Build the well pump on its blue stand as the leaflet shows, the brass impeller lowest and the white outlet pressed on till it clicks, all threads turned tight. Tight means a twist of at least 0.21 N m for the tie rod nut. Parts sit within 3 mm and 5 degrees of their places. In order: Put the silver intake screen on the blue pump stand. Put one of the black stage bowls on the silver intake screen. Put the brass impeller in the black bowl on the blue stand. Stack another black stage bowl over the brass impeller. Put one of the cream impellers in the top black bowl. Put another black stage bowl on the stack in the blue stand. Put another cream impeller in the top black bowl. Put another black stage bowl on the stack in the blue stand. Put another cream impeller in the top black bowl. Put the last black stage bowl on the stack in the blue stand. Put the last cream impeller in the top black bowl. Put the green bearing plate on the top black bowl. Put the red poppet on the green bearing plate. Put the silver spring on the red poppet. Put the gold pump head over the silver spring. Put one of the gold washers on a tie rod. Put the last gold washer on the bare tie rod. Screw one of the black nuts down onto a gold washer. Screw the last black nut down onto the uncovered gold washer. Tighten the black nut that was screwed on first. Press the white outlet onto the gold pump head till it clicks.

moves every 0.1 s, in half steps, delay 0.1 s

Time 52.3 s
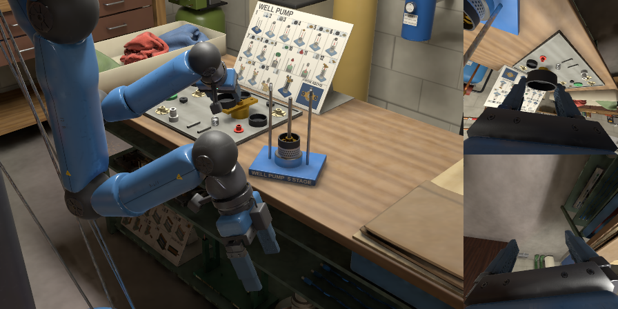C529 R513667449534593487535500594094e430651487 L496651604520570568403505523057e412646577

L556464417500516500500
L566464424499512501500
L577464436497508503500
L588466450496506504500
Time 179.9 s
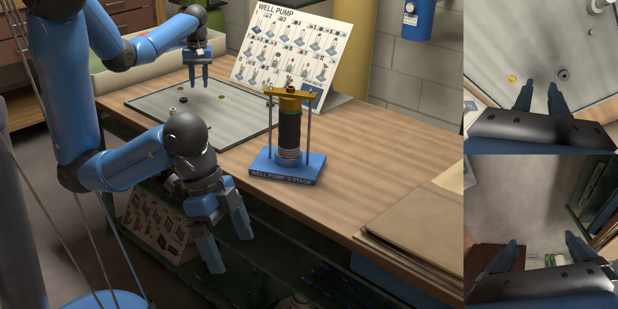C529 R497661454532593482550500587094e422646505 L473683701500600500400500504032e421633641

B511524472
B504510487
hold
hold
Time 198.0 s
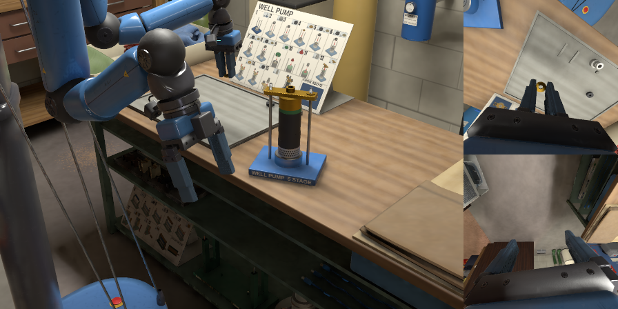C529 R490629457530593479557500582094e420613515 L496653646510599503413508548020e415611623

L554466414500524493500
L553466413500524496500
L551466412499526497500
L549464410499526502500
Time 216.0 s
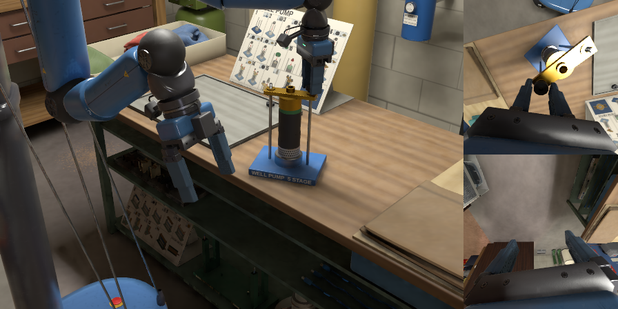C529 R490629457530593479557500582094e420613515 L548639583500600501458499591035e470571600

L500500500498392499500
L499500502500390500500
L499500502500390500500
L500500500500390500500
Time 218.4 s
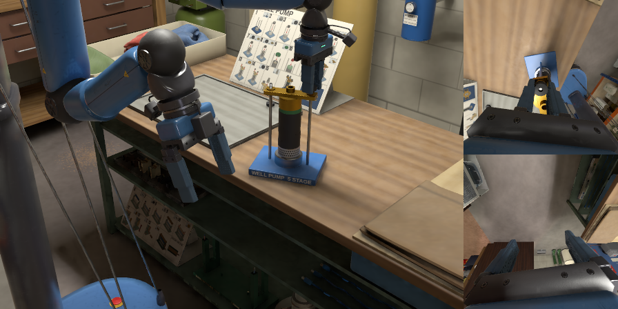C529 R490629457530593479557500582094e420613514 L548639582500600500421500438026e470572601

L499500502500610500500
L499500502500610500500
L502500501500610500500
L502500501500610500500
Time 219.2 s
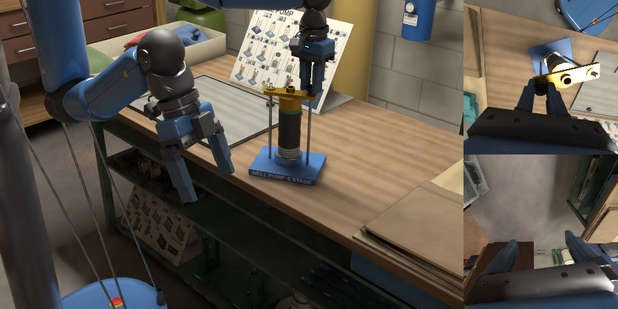C529 R490629457530593479557500582094e420613515 L547639583500600500446500584026e470572601

L500500500502610501500
L500500500502610501500
L500500500502610501500
L500500500502610501500
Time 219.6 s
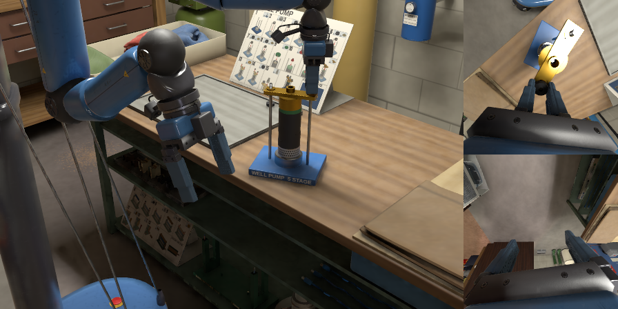C529 R490629457530593479557500582094e420613515 L548639583500600500526500597025e470572601

L500500500502610501500
L500500500502610501500
L500500500500610500500
L500500500500608500500
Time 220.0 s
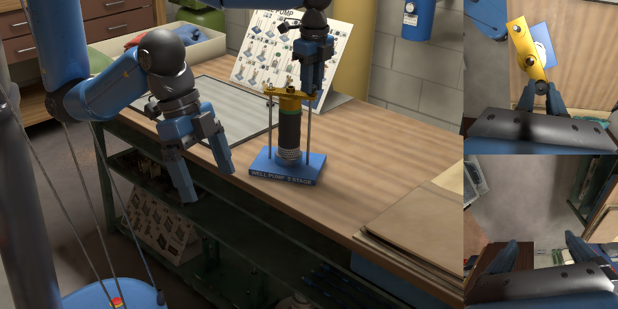C529 R490629457530593479557500582094e420613515 L548639583500600500583500555025e470572601

L500500500500610500500
L500500500500610500500
L500500500500610500500
L500500500500610500500
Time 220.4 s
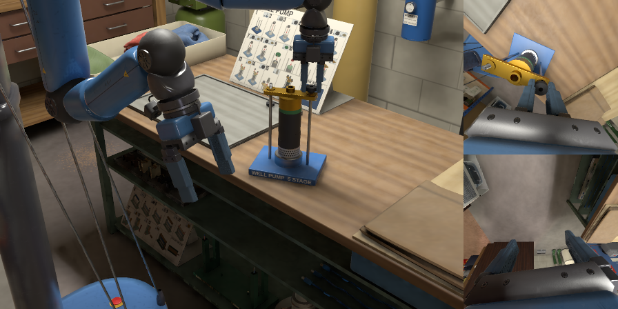C529 R490629457530593479557500582094e420613515 L548639583500600500597500476025e470572601

L500500500500610500500
L500500500500608500500
L500500500500608500500
L500500500500602500510
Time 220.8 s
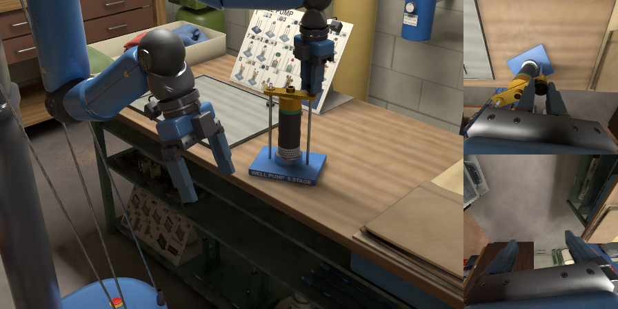C529 R490629457530593479557500582094e420613515 L548639583500600500548500412025e470572601

L500500500500562500500
L500500500500512500500
L500500500500456500500
L500500500500412500500
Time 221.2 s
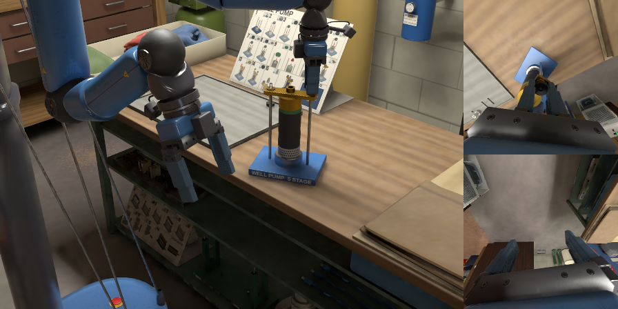C529 R490629457530593479557500582094e420613515 L548639583500600500504500400025e470572601

L500498500500394500500
L500498500500390500500
L500500500500390500500
L500500500500392500500
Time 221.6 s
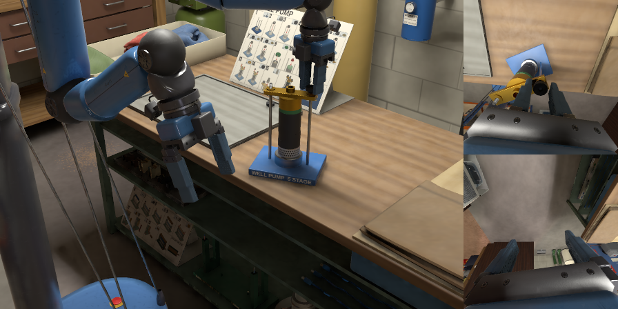C529 R490629457530593479557500582094e420613515 L548639583500600500570500429035e470572601

L500498500500390500500
L500498500500390500500
L500500500500392500500
L500500500500392500500
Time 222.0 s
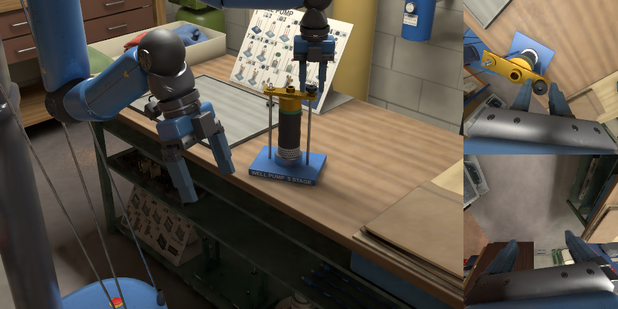C529 R490629457530593479557500582094e420613515 L548639583500600500600500504035e470572601

L500500500500390500500
L497500501500390500500
L497500501500392500500
L500500500500392500500
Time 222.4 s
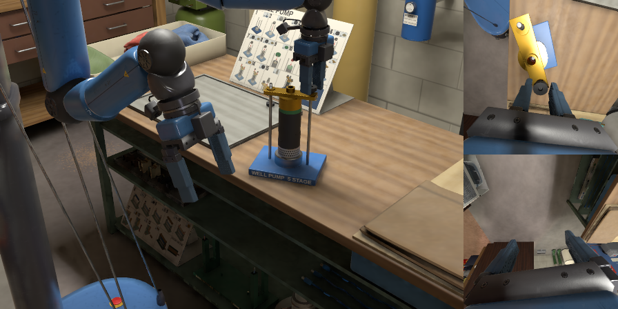C529 R490629457530593479557500582094e420613515 L548639583500600500565500576035e470572601

L500498500500390500500
L500498500500390500500
L500500500500392500500
L500500500500392500500
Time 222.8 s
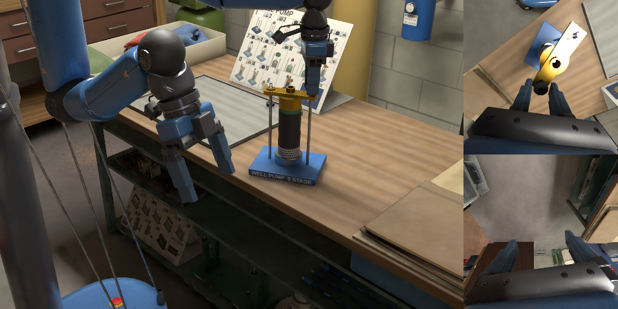C529 R490629457530593479557500582094e420613515 L548639583500600500489500599035e470572601

L500500500500390500500
L500498500500390500500
L500498500500392500500
L500500500501392498500
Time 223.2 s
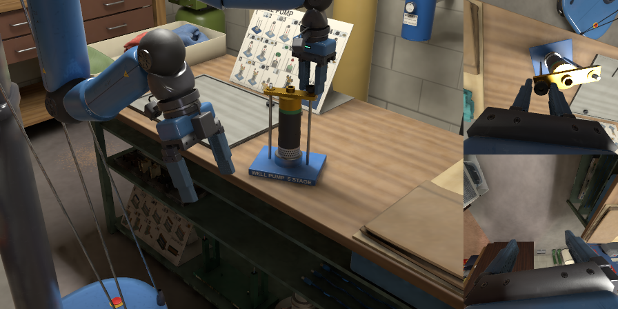C529 R490629457530593479557500582094e420613515 L548639583500600500419500559035e470571601

L500500500501390498500
L498500499498390499500
L499498502498392499500
L499500502500392500500
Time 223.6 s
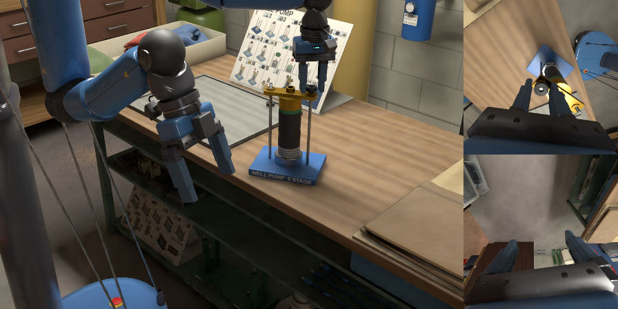C529 R490629457530593479557500582094e420613515 L548639582500600500402500480035e470572601

L500500500500390500500
L498500499500398500500
L500498500500438500500
L500498500500478500500
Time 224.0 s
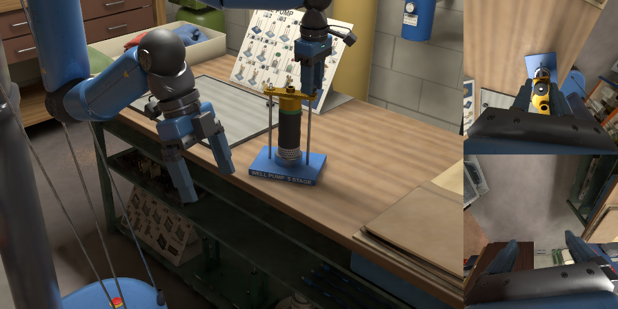C529 R490629457530593479557500582094e420613515 L548639583500600500446500416035e470572601

hold
L498500499500500500484
hold
hold
hold
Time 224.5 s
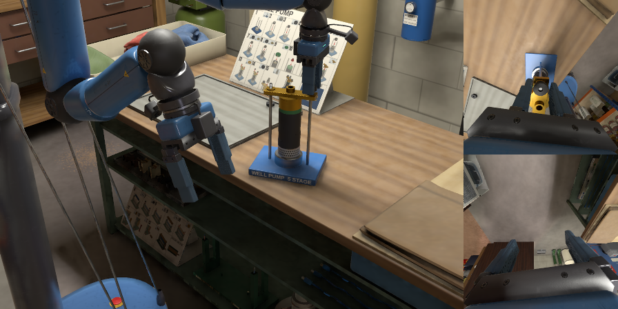C529 R490629457530593479557500582094e420613515 L548639582500600500455500411035e470572601

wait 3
L500500500500500500492
hold
hold
L500500500500546500500
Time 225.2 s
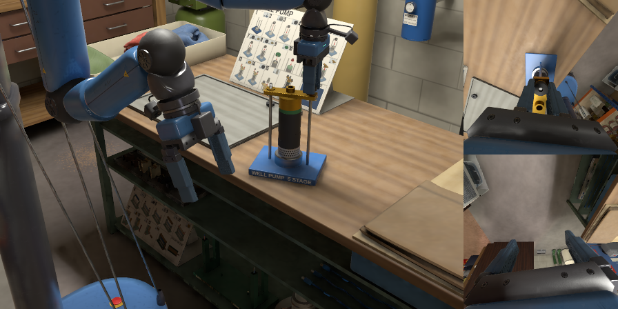C529 R490629457530593479557500582094e420613515 L548639583500600500455500411027e470572601

L500500500500592500500
L500500500500608500500
L500500500500610500500
L500500500500610500500
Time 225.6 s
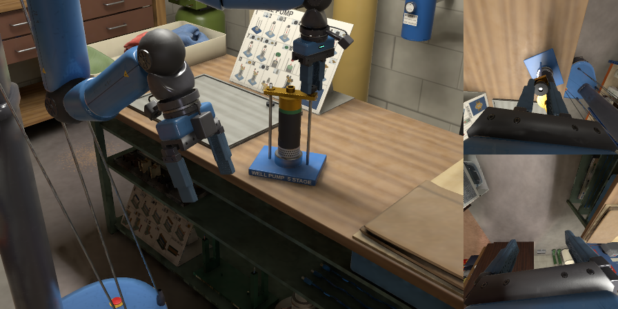C529 R490629457530593479557500582094e420613515 L548639582500600500410500457027e470572601

L500500500500610500500
L500500500500610500500
L502500501500610500500
L502500501500610500500
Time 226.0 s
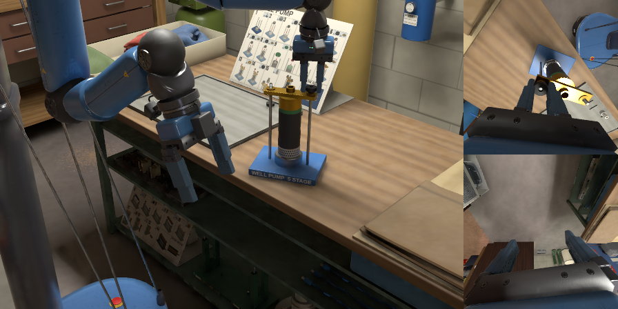C529 R490629457530593479557500582094e420613515 L548639582500600500404500527027e470572601

L502500501500608500500
L502500501500608500500
L502500501500610500500
L502500501500610500500
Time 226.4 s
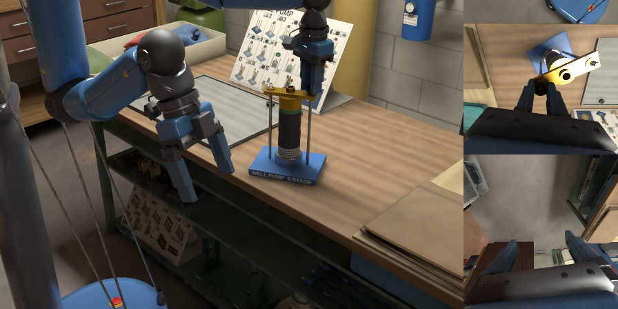C529 R490628457530593479557500582094e420613515 L547639583500600500464500593027e470572601

L502500501502610501500
L502500501503610499500
L503500499501610498500
L503500499500610500500
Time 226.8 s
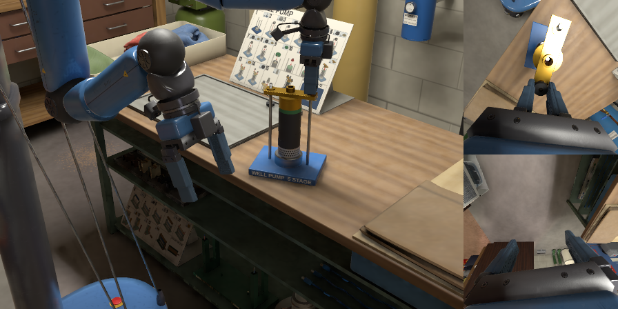C529 R490628457530593479557500582094e420613515 L547639583500600500536500593027e470572601

L503500499500610500500
L503500499501610498500
L501500498501610498500
L501500498500608500500
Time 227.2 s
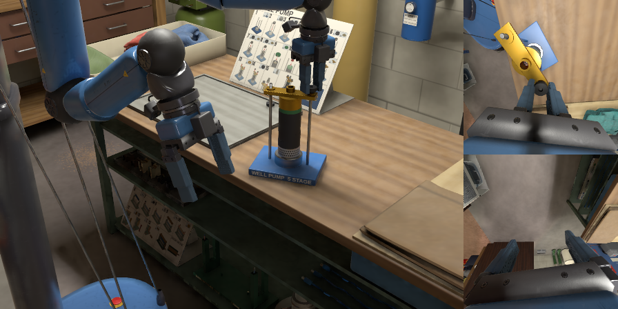C529 R490628457530593479557500582094e420613515 L548639583500600500593500537027e470572601

L501500498500610500500
L501500498500610500500
L501500498500610500500
L500500500500610500500
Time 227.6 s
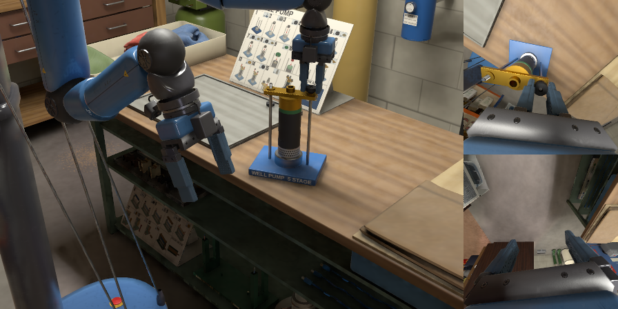C529 R490628457530593479557500582094e420613515 L548639583500600500585500447027e470572601

L500500500500610500500
L500500500500608500500
L500500500500602500510
L500500500500562500508
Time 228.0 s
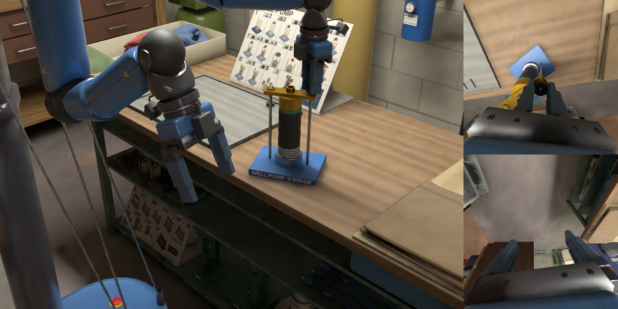C529 R490629457530593479557500582094e420613515 L548639583500600500529500404027e470572601

L500500500500510500500
L500500500500454500500
L500500500500412500500
L500500500500394500500
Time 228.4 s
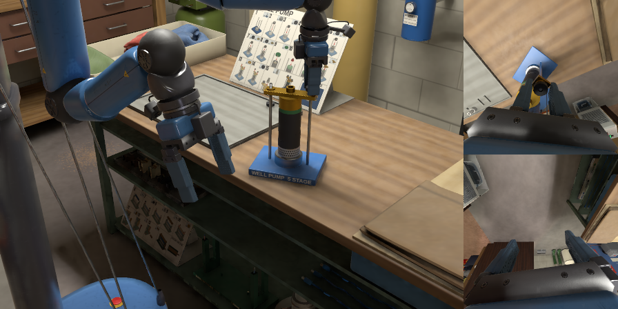C529 R490629457530593479557500582094e420613515 L548639583500600500517500402035e470572601

L498498499500392500500
L498498499500392500500
L500500500500392500500
L500500500500390500500
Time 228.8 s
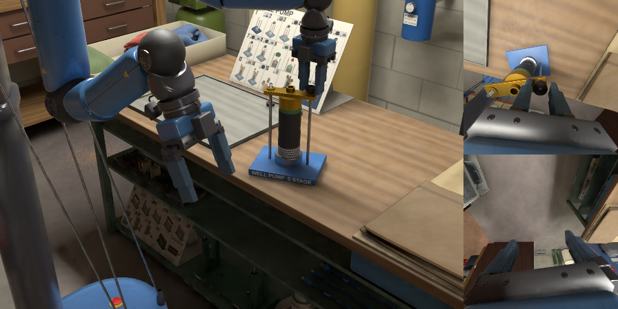C529 R490629457530593479557500582094e420613515 L548639582500600500588500453035e470572601

L499500502500390500500
L499500502500390500500
L500500500500390500500
L500498500500392500500
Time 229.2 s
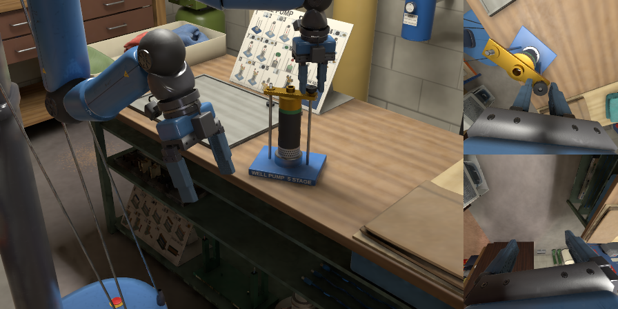C529 R490629457530593479557500582094e420613515 L548639583500600500597500524035e470572601

L498498499500392500500
L498500499500390500500
L500500500500390500500
L500498500500392500500
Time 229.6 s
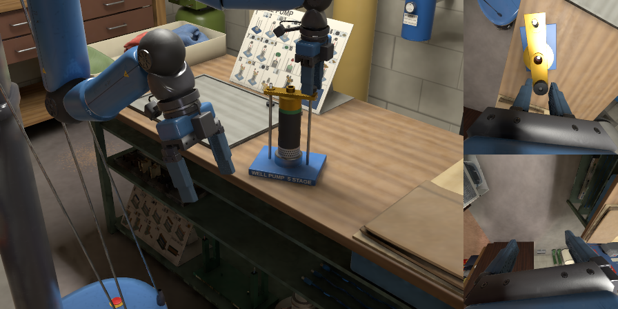C529 R490629457530593479557500582094e420613515 L548639583500600500548500588035e470572601

L500498500500392500500
L500500500500392500500
L500500500500390500500
L499500502500390500500
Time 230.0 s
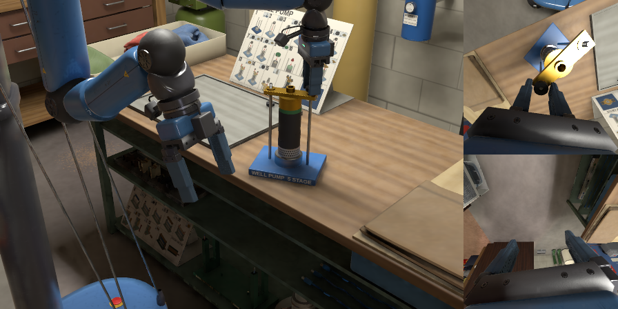C529 R490629457530593479557500582094e420613515 L548639583500600500469500595035e470571601

L499500502501392498500
L500500500501392498500
L498498499498390499500
L500498500498390499500
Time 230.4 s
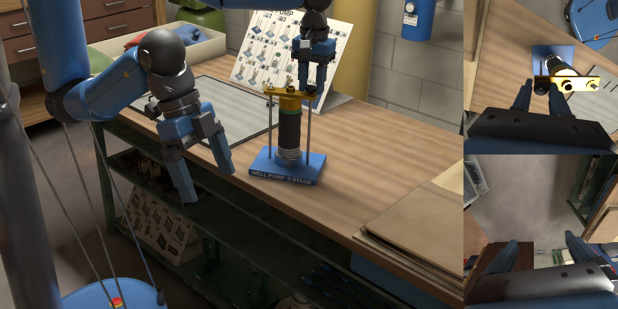C529 R490629457530593479557500582094e420613515 L548639583500600501405500532035e470572601

L500500500500390500500
L500500500500390500500
L500500500500392500500
L500500500500392500500
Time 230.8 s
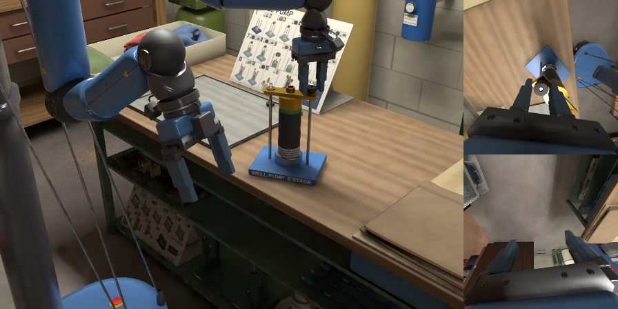C529 R490629457530593479557500582094e420613515 L548639583500600500408500461035e470572601

L500498500500398500500
L498498499500436500500
hold
hold
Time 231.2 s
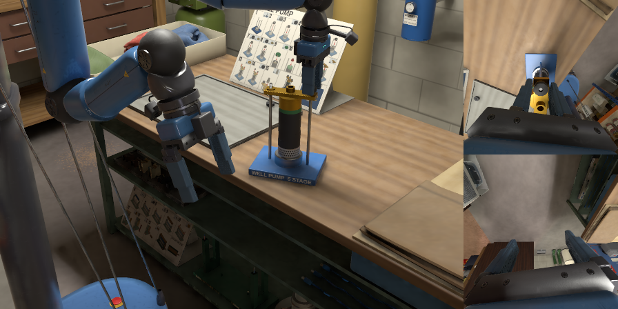C529 R490629457530593479557500582094e420613515 L548639582500600500454500411035e470572601

L499500502500500500484
hold
L500500500
hold
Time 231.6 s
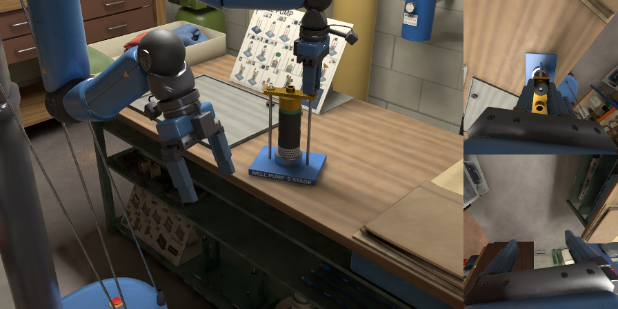C529 R490629457530593479557500582094e420613515 L548639583500600500454500411027e470572601

hold
hold
L500500500501546498500
L500500500500592500500
L500500500500608500500
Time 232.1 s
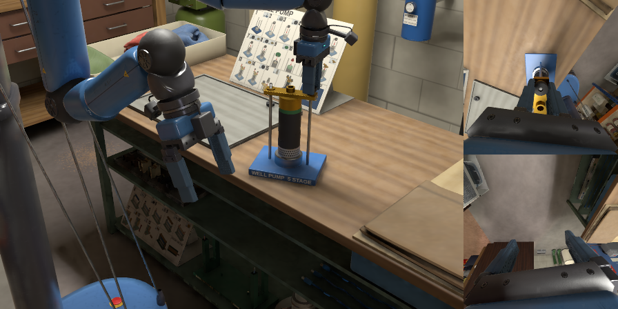C529 R490629457530593479557500582094e420613515 L548639583500600500443500418026e470572601

L500500500500610500500
L500500500500610500500
L500500500500610500500
L500500500500610500500
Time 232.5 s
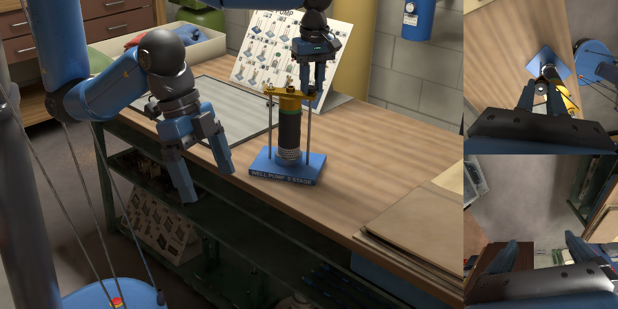C529 R490629457530593479557500582094e420613515 L548639583500600500400500497026e470572601

L500500500500610500500
L500500500500610500500
L500500500500608500500
L500500500500608500500
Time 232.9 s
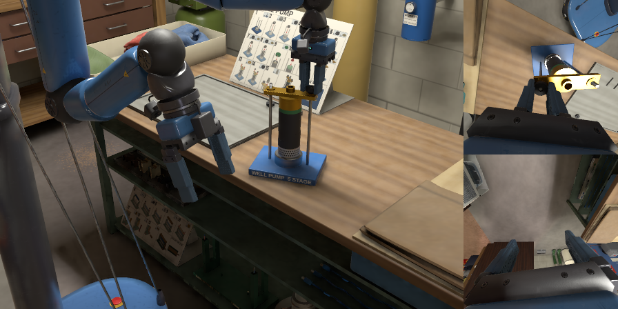C529 R490629457530593479557500582094e420613515 L548639583500600500423500564026e470572601

L500500500500610500500
L500500500500610500500
L500500500500610500500
L500500500500610500500
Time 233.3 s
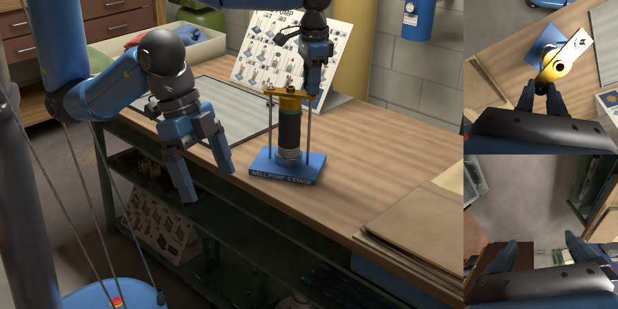C529 R490629457530593479557500582094e420613515 L548639583500600500495500600026e470572601

L500500500502610501500
L500500500502610501500
L500500500500608500500
L500500500500608500500
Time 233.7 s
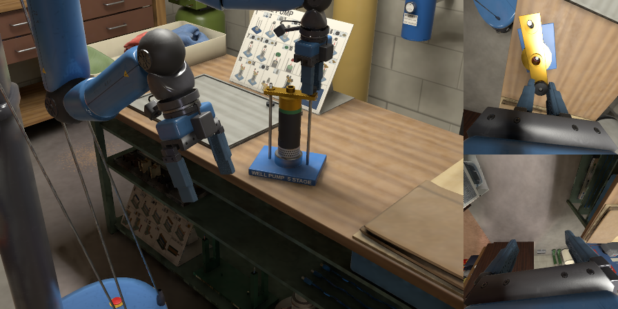C529 R490629457530593479557500582094e420613515 L548639583500600500570500571026e470572601

L500500500500610500500
L500500500500610500500
L500500500500610500500
L500500500500610500500
